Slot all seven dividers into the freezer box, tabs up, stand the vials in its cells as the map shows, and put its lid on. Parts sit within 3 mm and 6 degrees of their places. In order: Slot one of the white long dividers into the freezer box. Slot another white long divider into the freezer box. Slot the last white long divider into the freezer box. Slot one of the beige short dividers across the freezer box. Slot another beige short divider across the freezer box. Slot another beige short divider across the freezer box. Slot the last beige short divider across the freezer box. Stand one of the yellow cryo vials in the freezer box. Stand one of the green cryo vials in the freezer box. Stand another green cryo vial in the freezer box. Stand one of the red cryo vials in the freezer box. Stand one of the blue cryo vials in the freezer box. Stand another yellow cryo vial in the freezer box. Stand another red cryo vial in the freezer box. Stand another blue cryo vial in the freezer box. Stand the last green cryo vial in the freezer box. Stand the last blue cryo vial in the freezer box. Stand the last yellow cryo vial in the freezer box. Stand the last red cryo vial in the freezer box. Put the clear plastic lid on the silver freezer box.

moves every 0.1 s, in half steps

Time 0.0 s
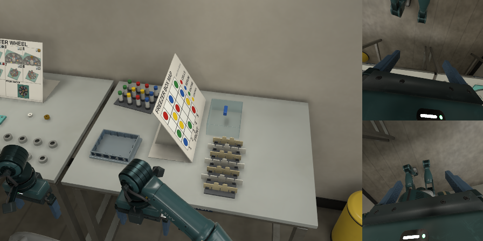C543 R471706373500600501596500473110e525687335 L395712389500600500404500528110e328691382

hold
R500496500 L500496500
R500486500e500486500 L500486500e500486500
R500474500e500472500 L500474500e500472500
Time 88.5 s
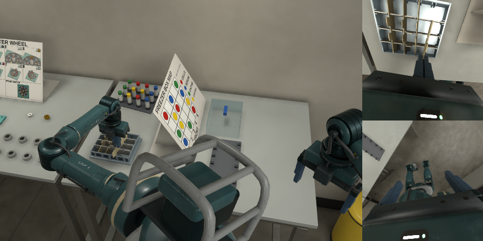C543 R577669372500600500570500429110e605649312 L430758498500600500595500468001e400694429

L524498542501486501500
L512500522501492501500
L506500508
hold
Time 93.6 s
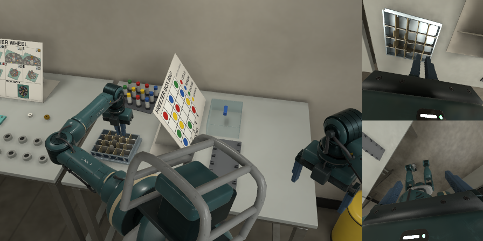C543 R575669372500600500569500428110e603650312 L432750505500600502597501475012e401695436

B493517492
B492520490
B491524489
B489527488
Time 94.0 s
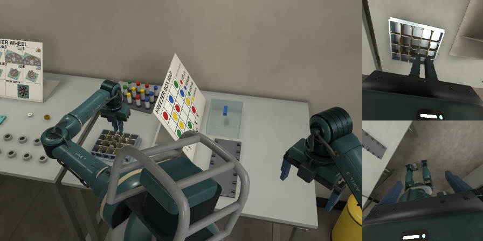C543 R568669374500600500567500426110e594650313 L429750511500600502596501472012e396695442

B488530487
B487533486
B487535484
B486536484
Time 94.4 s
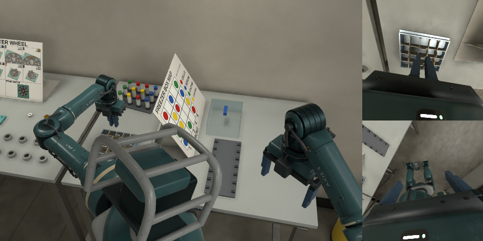C543 R556669377500600500564500423110e580650315 L423750520500600502595501468012e387695452

B486537483
B485539483
B485539482
B484540482
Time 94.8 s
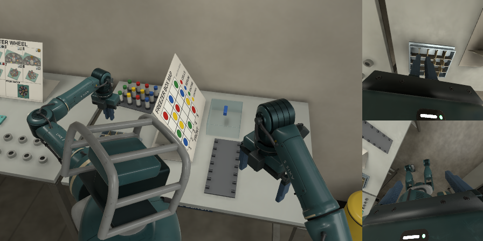C543 R542669381500600500560500420110e563650318 L416750531500600502593501463012e377695465

B485540482
B485540482
B485539483
B485538483
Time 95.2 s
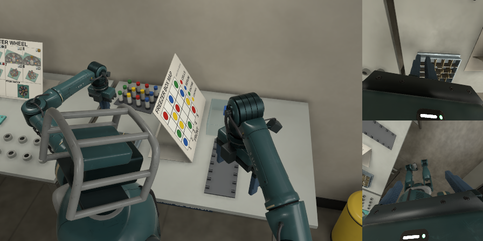C543 R528669387500600500556500417110e545650323 L410750542500600502591501458012e368695479

B486536484
B487534485
B487532486
B488530486
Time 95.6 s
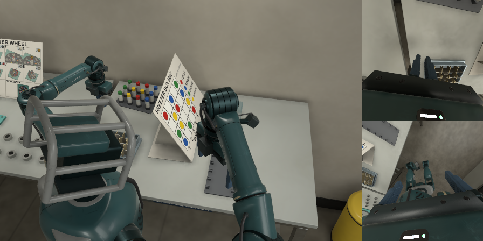C543 R516669392500600500552500415110e530650327 L405750553500600502589501454012e360695492

B489527487
B491524489
B492521491
B493518493
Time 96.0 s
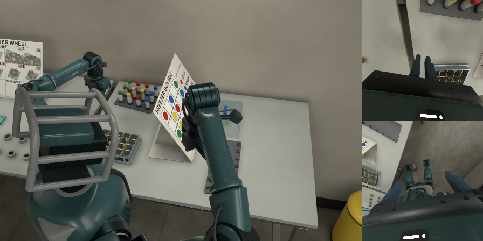C543 R507669396501600500549500413110e519650331 L402750560500600502587501451012e355695501

B494514494
B496510495
B498506497
hold
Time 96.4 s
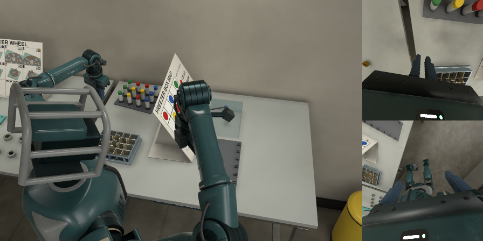C543 R503669398501600500548500412110e515650332 L401750564500600502587500450012e353695505

hold
hold
hold
hold
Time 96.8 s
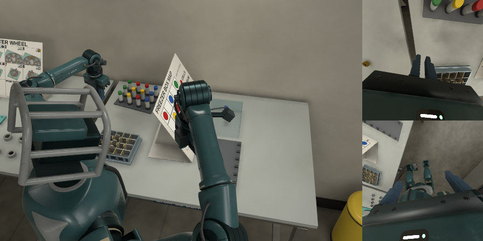C543 R503669398500600500548500412110e515650332 L401750564500600502587501450012e353695505

L513502509500500500505
L530504520503500499506
L552510534504500497500
L567512544504500497505
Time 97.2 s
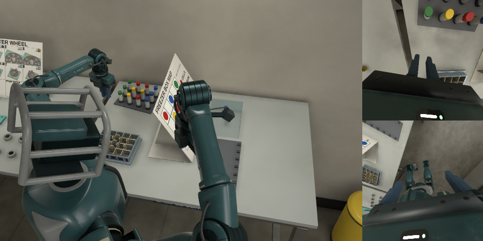C543 R503669398501600500548500412110e515650333 L409751569502600503587500450022e357696509

L579512552506500497500
L581512553506498497505
L582514554506498497500
L583514557506500497504
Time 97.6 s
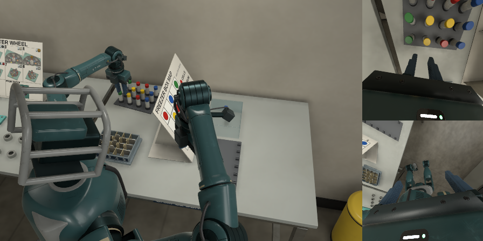C543 R503669398501600500548500412110e515650333 L426754580504600507587500451032e374699517

L583514557506500497500
L579512552508500497503
L567510544508500497500
L556508536
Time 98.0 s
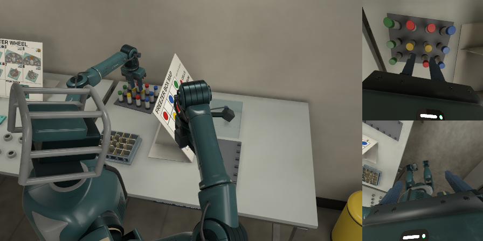C543 R503669398501600500548500412110e515650333 L441757591506599511587500451035e395702521

L538504526504500497500
L523502516
L509500509
L503500504502500501504
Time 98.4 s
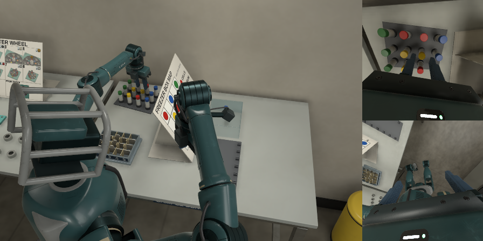C543 R503669398501600500548500412110e515650333 L446757594507599512587500451036e406702521

hold
L500500500500500500497
hold
hold
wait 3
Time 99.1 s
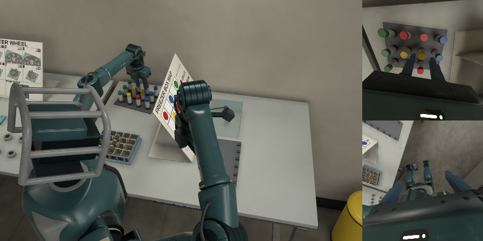C543 R503669398500600500548500412110e515650333 L446757594507599512587500451036e406702521

hold
hold
L501500498
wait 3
L499520502503500499500
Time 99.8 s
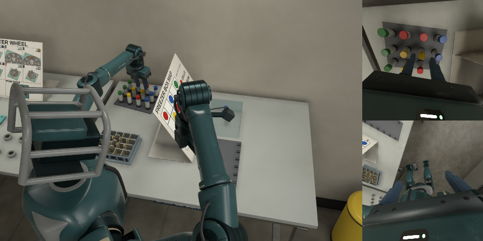C543 R503669398500600500548500412110e515650333 L446757593507599512587500451036e405702521

L499536502503502499500
L499538502
L502528501
L502516501
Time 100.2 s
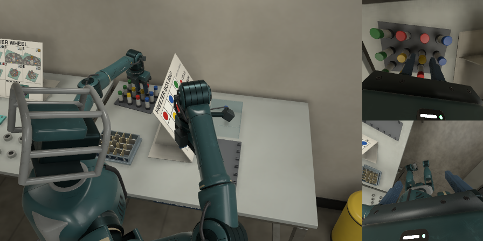C543 R503669398500600500548500412110e515650333 L446764594507599513587500450036e405705521

L500504500
hold
L498500499500500500477
hold
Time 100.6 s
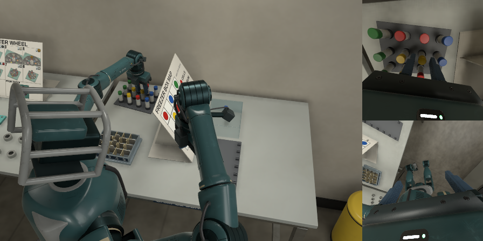C543 R503669398500600500548500412110e515650333 L446765594507599513587500450033e405705521

L500500500
hold
hold
hold
L500496500500500500494
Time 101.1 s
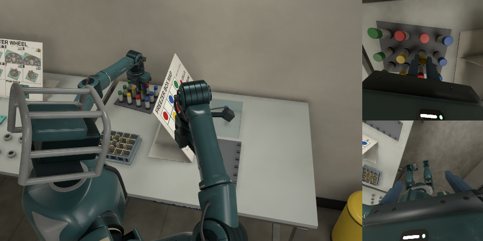C543 R503669398500600500548500412110e515650333 L446765594507599513587500450019e405705521

L500478500
L500456500
L499430497
L500418491
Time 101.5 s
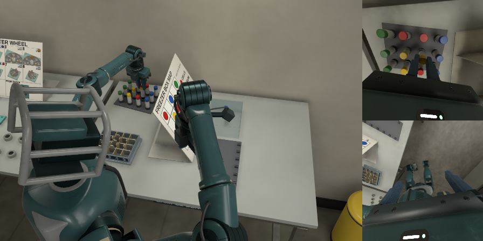C543 R503669398500600500548500412110e515650333 L446756593507599513587500450019e404702521

L496430473500504500500
Re500500500 L495454448500510500500e428482499
L492480424500514500500
L492498406497516501500
